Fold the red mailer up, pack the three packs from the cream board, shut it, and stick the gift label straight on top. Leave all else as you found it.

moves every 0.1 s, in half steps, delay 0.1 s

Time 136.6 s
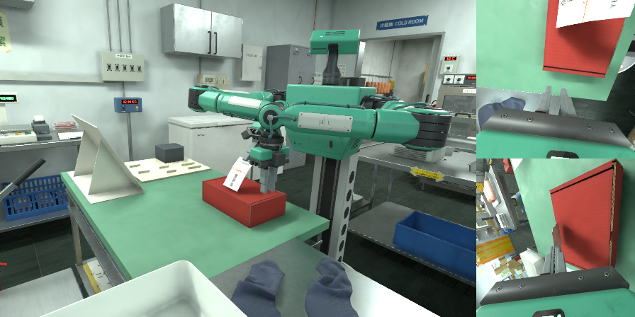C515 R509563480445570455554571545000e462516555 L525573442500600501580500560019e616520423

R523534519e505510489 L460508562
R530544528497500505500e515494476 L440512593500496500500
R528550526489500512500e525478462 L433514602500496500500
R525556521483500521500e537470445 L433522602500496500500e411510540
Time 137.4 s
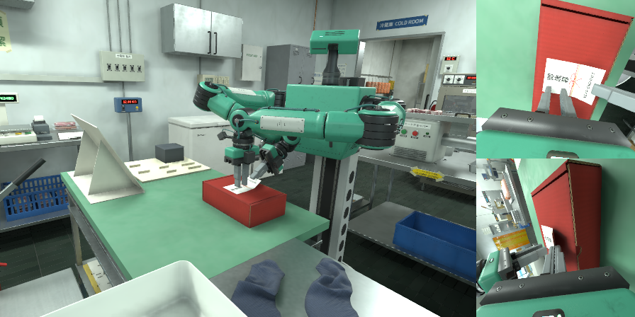C515 R517581486435553445540585534000e472512540 L506581472500600500577500564019e591523434

R502498502 L502518500
L504514501
R502498502500500500500
L502506502
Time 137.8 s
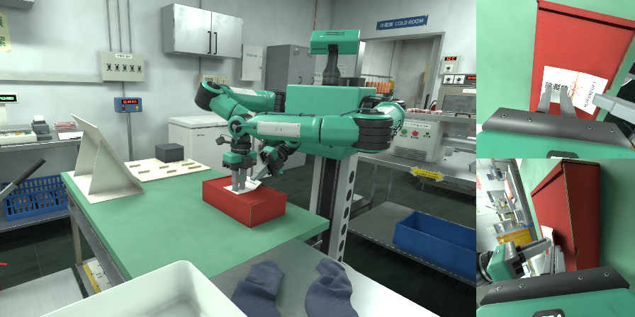C515 R517581486435552445540586533000e473511539 L505585473500600500577501564019e590525435

hold
hold
R502498502500500500520
hold
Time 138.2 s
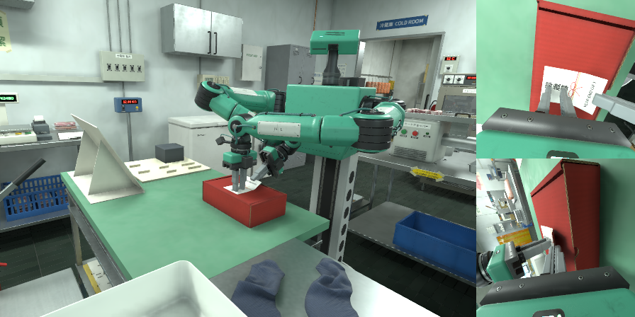C515 R517582486435552445540586533000e473511539 L505585473499600500577501564019e590525435

hold
hold
R503496504502500498504
R501492504503500495500e499480506
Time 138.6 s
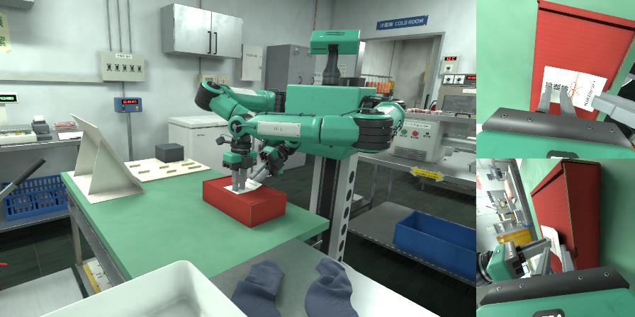C515 R517581486434551445539586533020e473511539 L505585473499600499577501564019e590525435

R503488510507500491500e497462510
R509488521512500486500e494458517
R506488542516500482500e479470537
R496484561519500477500
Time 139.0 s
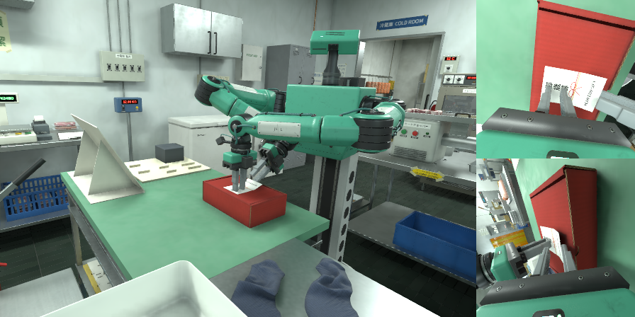C515 R518580488438558448545581537024e473505541 L505585473499600499577501564019e590525435

R468480577521500475526 L502502502
R433478586519500475500 L502492502
R405476590519500477500e426472698 L493488511
R391472586519500477500e445476719 L478488529
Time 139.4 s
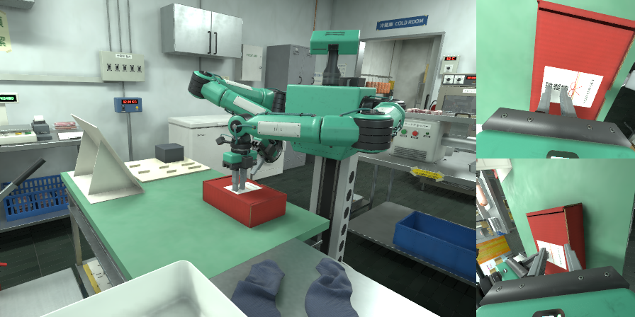C515 R511576503449574457557567548047e461500562 L505584473499600500577501564019e590525435

R387470576519500479500e467490716 L477498535
R382472567519500479500e487508702 L487512522
R381472559519500479500e505514671 L499518504
R378470555519502477500
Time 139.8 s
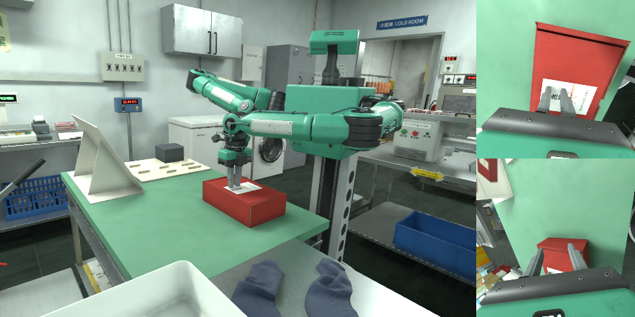C515 R487571519462587468566550556050e453498607 L500584478500600500577500564019e585525438

R407476543514500482500 L506502497
R453488523 L503492495
R490496503 L515488506
L537488523
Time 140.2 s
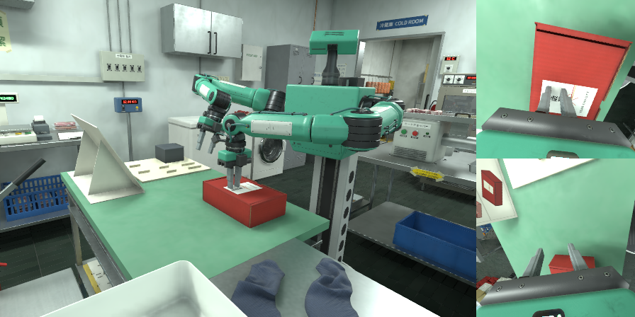C515 R468567528474593476572536560050e456502629 L500585478500600500577500564019e585525438

L554492539
L555494545
L543504536
L521518519
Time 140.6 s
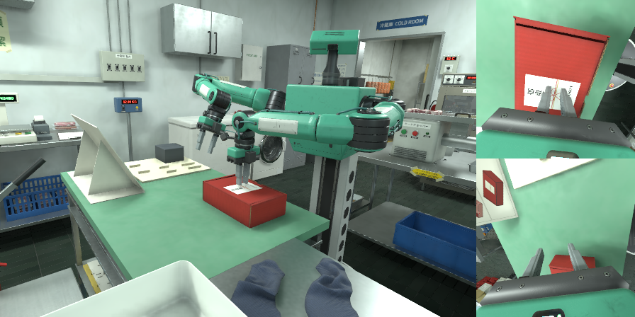C515 R468567528473593476571536560050e456502629 L510583486499600500577501564019e589525435

L507520505
L502510500
L502500500
L502490500e500492500
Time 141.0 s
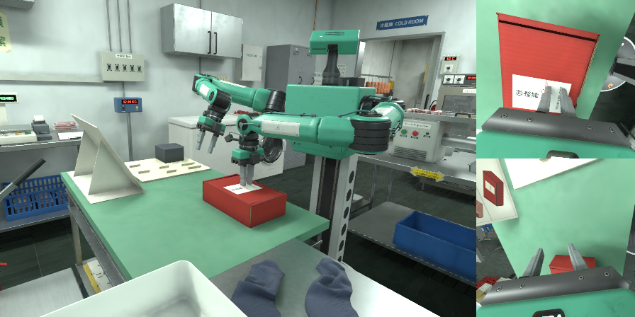C515 R468567528473593476571536560050e456502629 L511585487499600500577501564019e589527436

L511484488e511486492
L526486470
L532500467
L520514481
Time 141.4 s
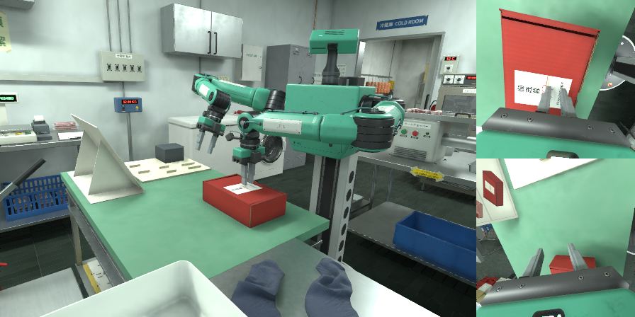C515 R468567528473593476571536560050e456501629 L513583484500600500577500564019e592525434

L507520495
hold
hold
hold
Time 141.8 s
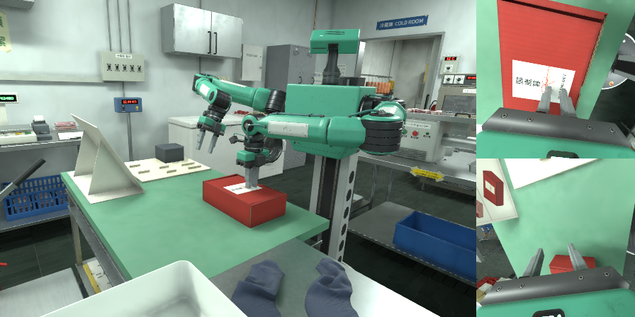C515 R468567528473593476571536560050e456501629 L516585482499600499577501564019e594526432

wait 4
R504498497
hold
hold
hold
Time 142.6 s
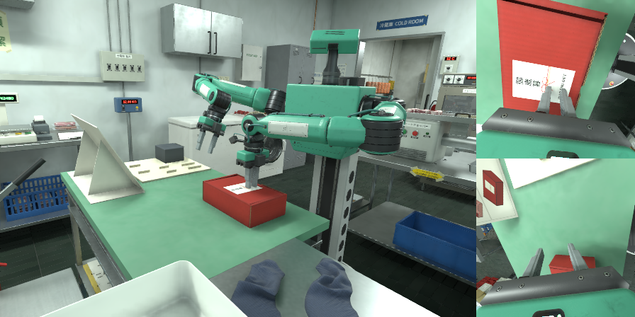C515 R469567527473593476571536560050e456501628 L516585482499600499577501564018e594526432

L500486502
L504462497500500500532
R502498502 L523432477500500500500
L546416455
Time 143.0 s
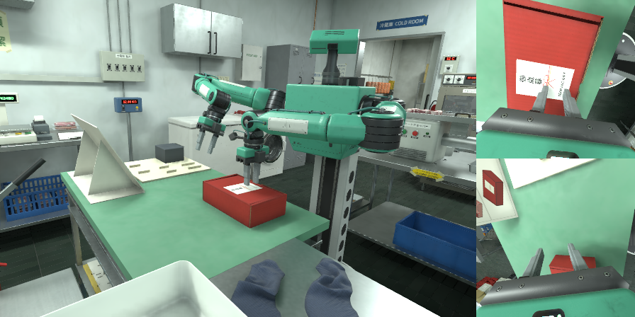C515 R468567527473593476571536560050e456501628 L516581481500600499577501564042e594524432

L566424435e576458465
L574444423
L579464415
L581474414
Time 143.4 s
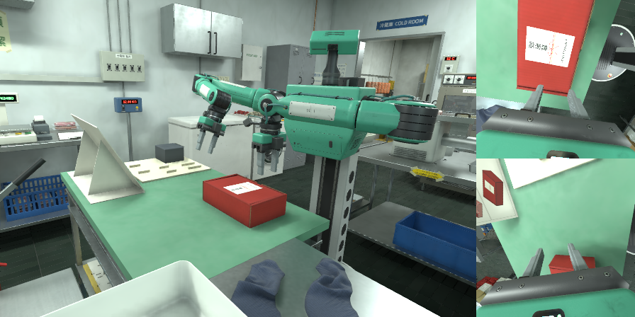C515 R469567527473593476571536560050e456502629 L529567467499600500577501564051e609516425

L583478414
L583480414e604496482
L583480414e603494488
L578482419e592492496
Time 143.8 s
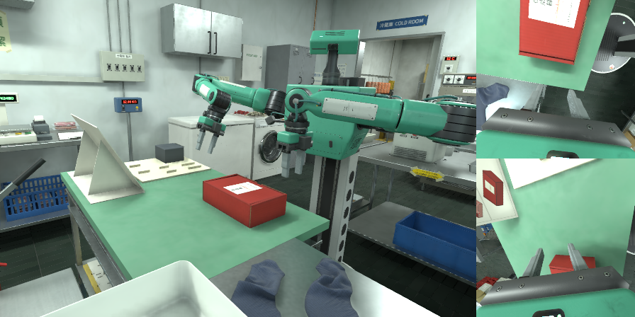C515 R468567527473593476571536560050e456502629 L546562449499600500577501564051e631516420

Re499500494 L552488449e557498500
hold
hold
R500502502
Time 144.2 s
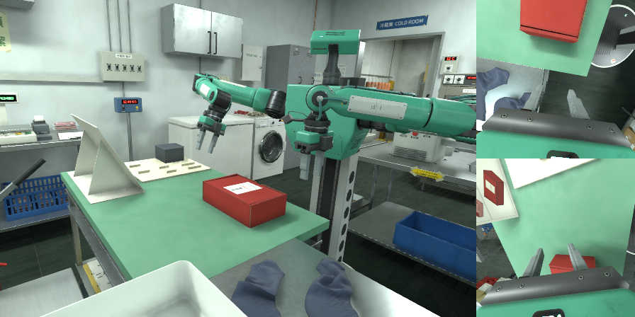C515 R469567527473593476571536560050e456501629 L554560440500600500577500564051e645515419

hold
hold
hold
R504498501
hold
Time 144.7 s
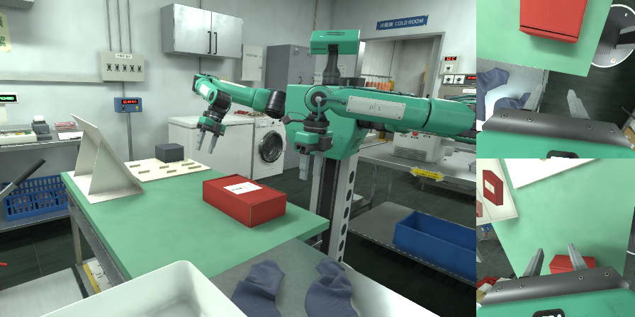C515 R469567527473593476571536560050e456502628 L554560440500600500577500564051e645515419

R502498502
hold
hold
hold
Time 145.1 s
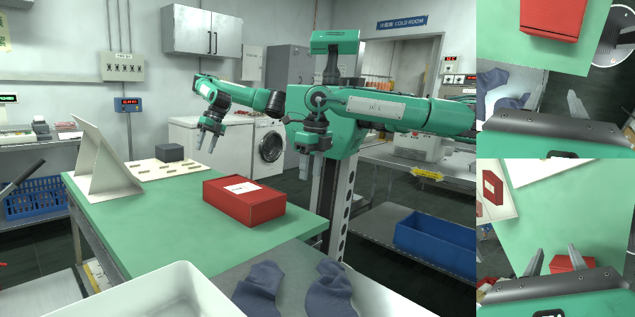C515 R469567527473593476571536560050e456502628 L554560440500600500577500564051e644515419

hold
hold
hold
hold
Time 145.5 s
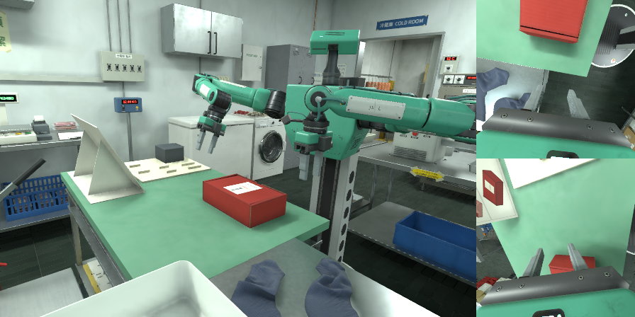C515 R469567527473593476571536560050e456502628 L554560440500600500577500564051e644515419

done
